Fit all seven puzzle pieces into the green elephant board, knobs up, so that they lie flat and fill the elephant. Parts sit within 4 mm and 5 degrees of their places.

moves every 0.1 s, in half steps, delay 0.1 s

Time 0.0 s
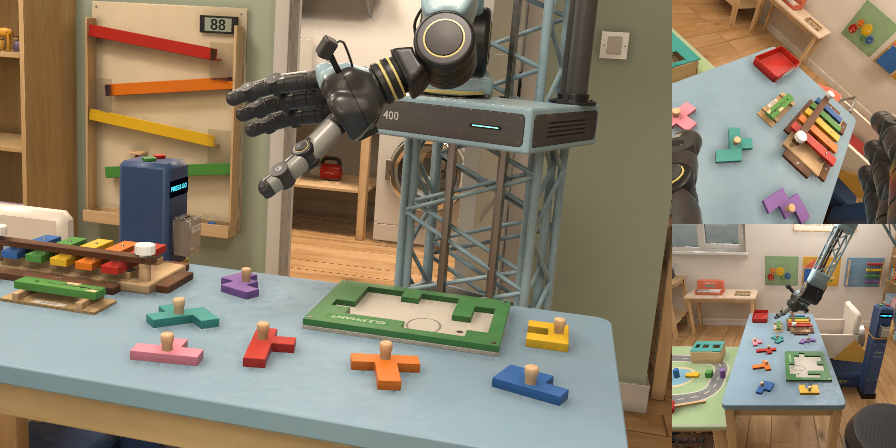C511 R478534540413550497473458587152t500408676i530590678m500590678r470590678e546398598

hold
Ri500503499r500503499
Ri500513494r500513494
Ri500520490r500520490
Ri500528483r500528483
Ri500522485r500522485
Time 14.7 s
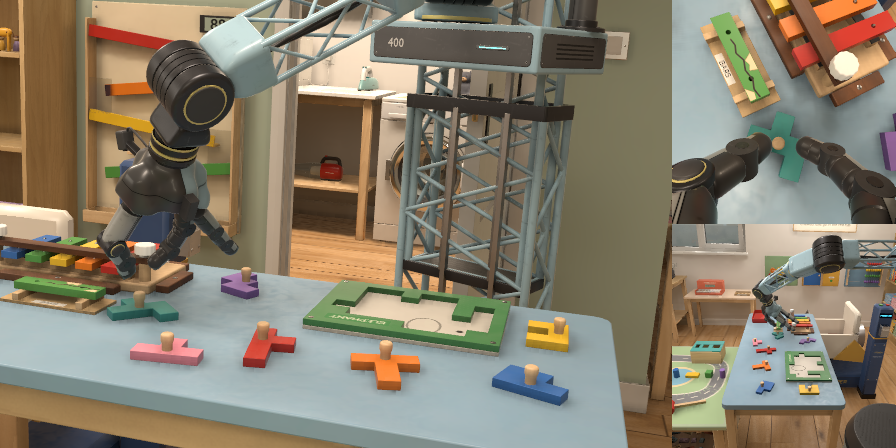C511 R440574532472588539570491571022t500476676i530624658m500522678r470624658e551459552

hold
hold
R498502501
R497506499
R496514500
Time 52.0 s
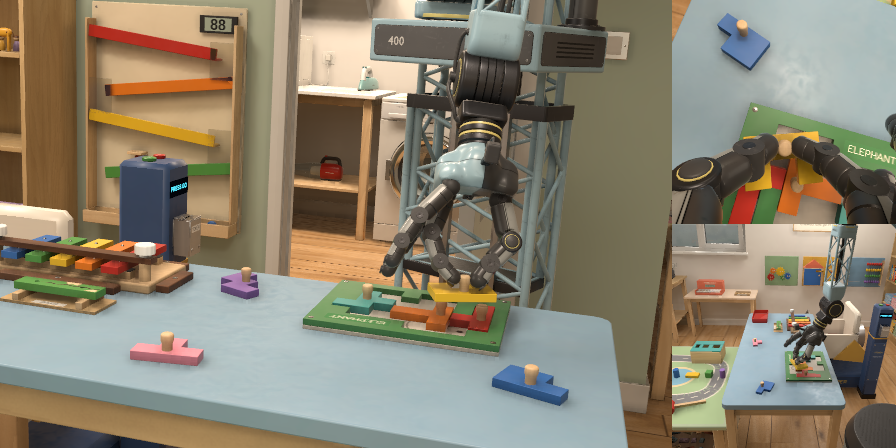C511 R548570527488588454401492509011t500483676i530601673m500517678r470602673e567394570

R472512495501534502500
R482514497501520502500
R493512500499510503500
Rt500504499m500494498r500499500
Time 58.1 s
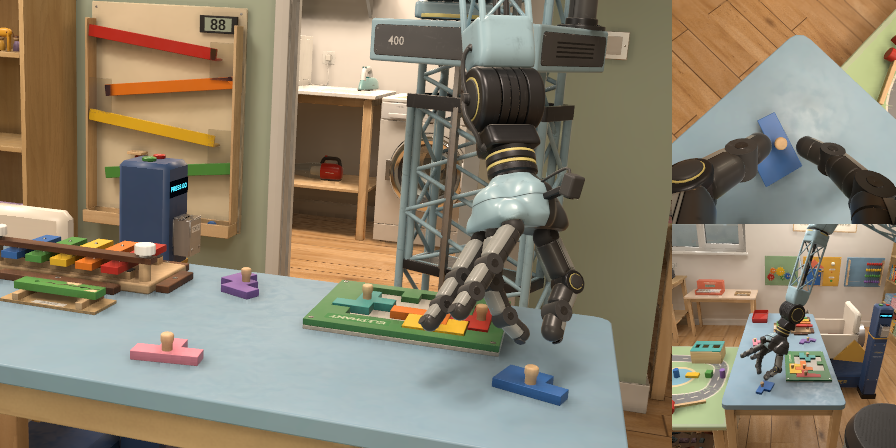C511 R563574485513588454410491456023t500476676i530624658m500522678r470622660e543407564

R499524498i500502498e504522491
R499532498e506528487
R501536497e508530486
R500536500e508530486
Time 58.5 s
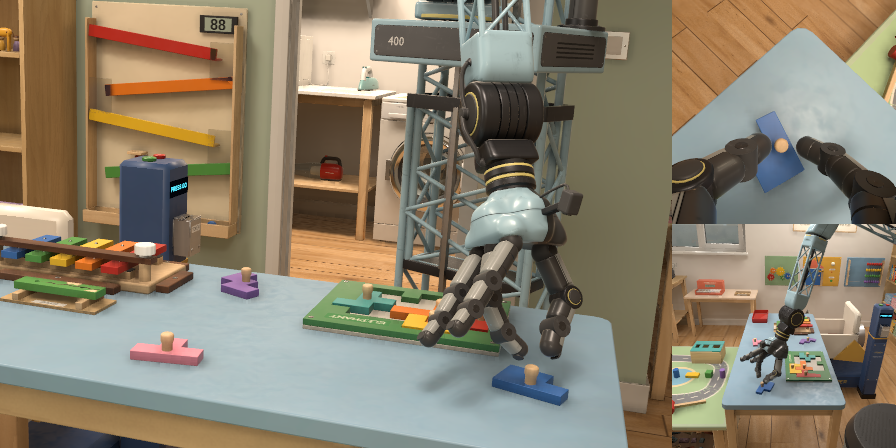C511 R563579484513588454410491456023t500476676i530623659m500522678r470622660e543411562

R500530500
R501520502
R500510500
hold
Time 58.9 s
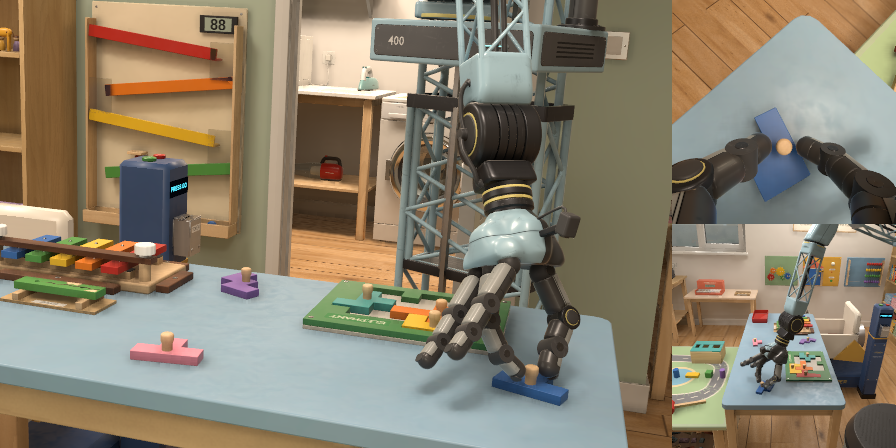C511 R563585484513588454410491456023t500476676i530623659m500522678r470622660e544417560

hold
Rt500503500i500502498m500496500r500503497
Rt500505500m500495500
Rm500495500
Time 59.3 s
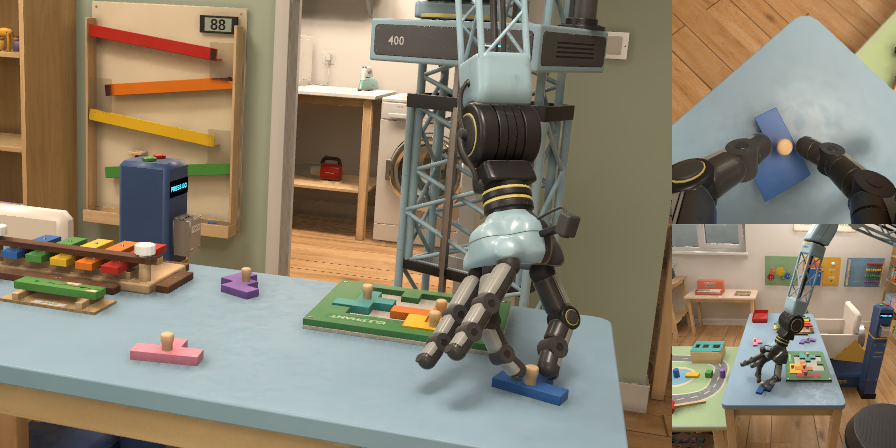C511 R563585484514588454410491456020t500477676i530623659m500521678r470621660e544417560

Rt500505500m500495500
Rt500505500m500495500
R500502500t500505500m500499500
Rt500501499i500502498m500496498
Rt500504498i500499501m500491496r500501499
R500498500t500503498i500495504r500497503
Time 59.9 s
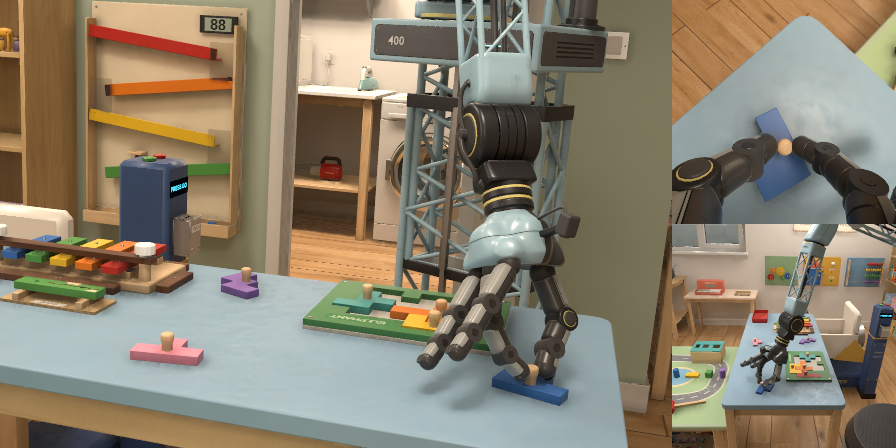C511 R563585484514588454410491456012t500482676i530622660m500517678r470621661e544417560

R500492500t500504498i500493506r500494504
R499474503t500504499i500493505m500493498r500495504
R497450506500502500500t500503499m500496499r500496503
R494436522500510500500r500496503
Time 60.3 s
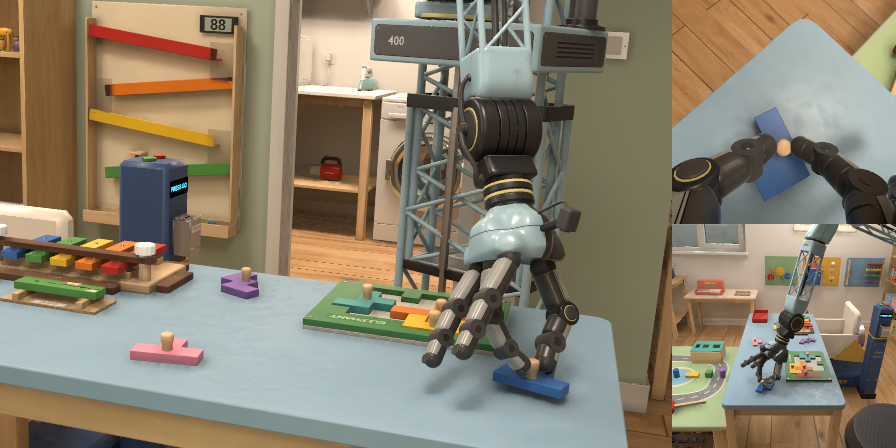C511 R563581484513588454410491457011t500481676i530614666m500516678r470615665e544415561

R489438545500522500500i500497502r500500499
R484456572500536500500i500497502r500501499
R474478596500548500500i500497502m500495498r500499500
R468494613500556500500i500497502m500494498r500496503e618466520
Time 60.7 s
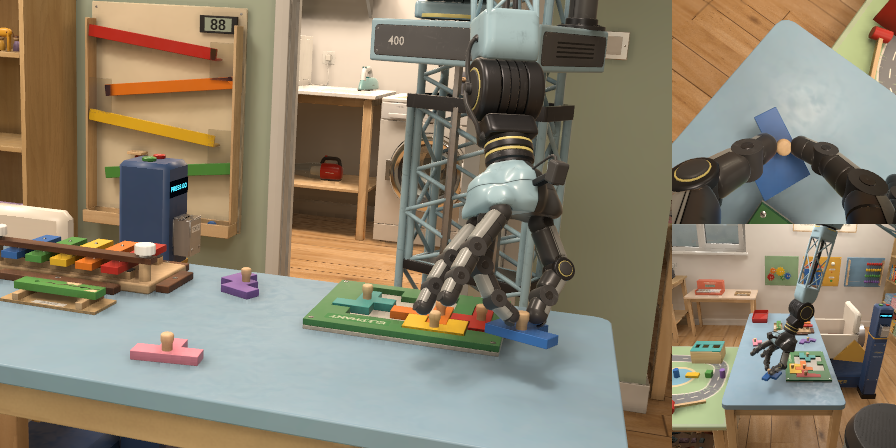C511 R560571495505588452404491474011t500481676i530611668m500516678r470614666e552402566

R464500622501562502500t500504499i500497502m500493498r500494504e617478518
R464500622501564502500i500496502r500494504e608484519
R462502623501564502500t500505498i500496502m500493497r500495503e595492517
R464502622501562502500i500495503r500495503
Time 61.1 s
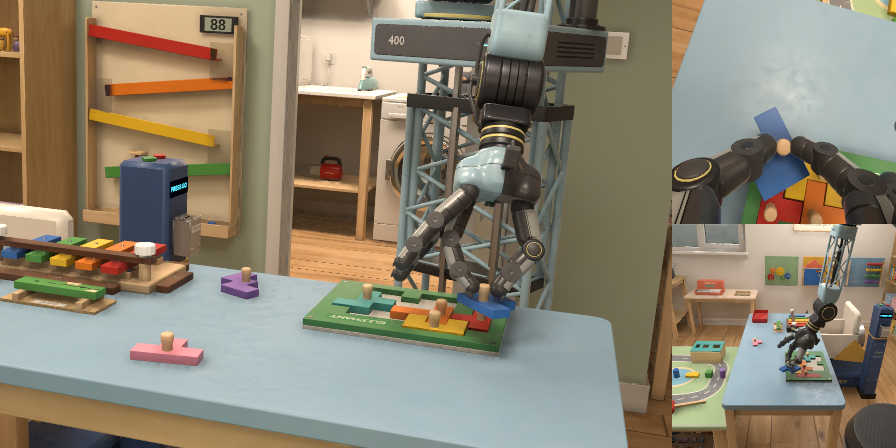C511 R552570519486588454402492516011t500481676i530607670m500516678r470607670e572396570

R464502622502564503500i500495503r500496502
R463502616502562503500r500496502
R468504608503556501500e554506510
R472508588503546501500i500498501r500497501e540512505
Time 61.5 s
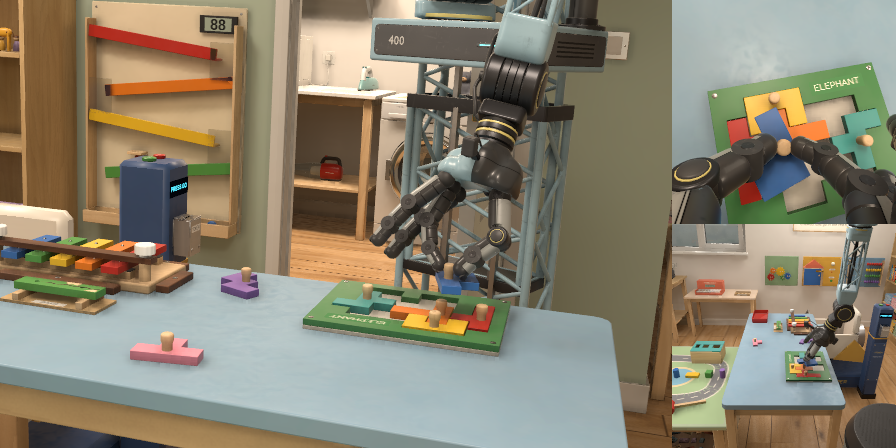C511 R545570543468588464417492555011t500482675i530602673m500516678r470602673e584395573

R482514561501532502500
R489516534501520502500
R496514516
R499508505
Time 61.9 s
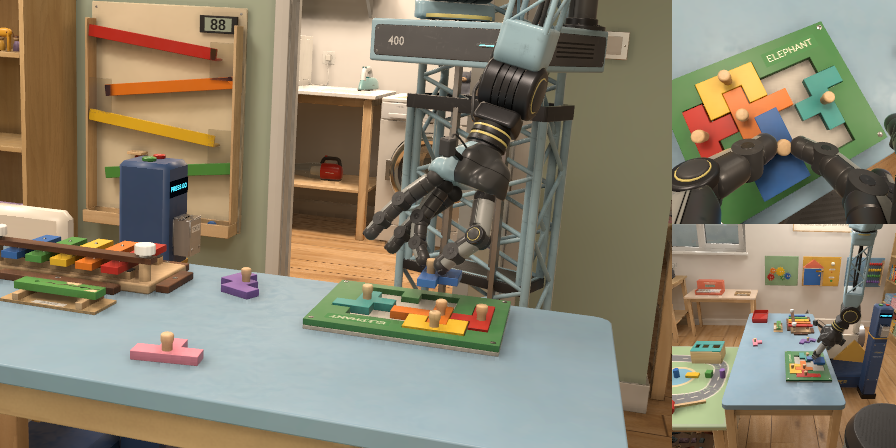C511 R541572554461588472430492571011t500482675i530601674m500516678r470600674e588397572

Rt500503499i500501499m500495498r500502499
Ri500505497m500496499r500506497
Ri500507496r500508496
Ri500507496m500495499r500507496
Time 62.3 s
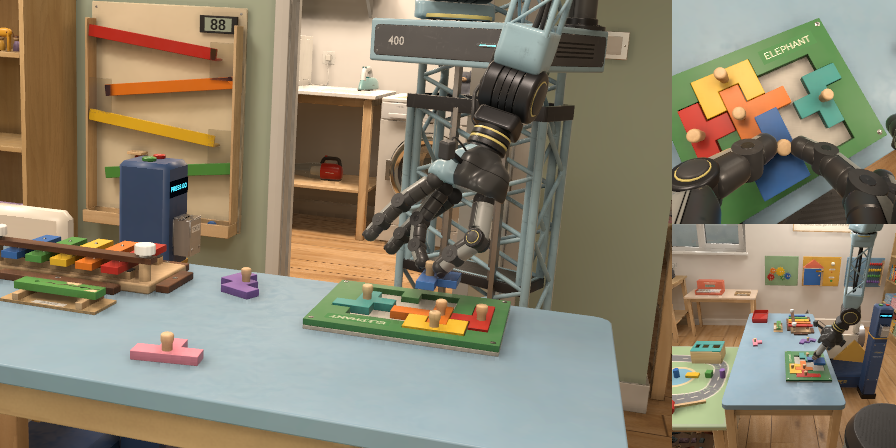C511 R541573554461588472430491571011t500482675i530603672m500516678r470603672e589398572

R498502501502500499500i500505497r500505497
R497504499
R496510498503500498500
R498520497503500498500
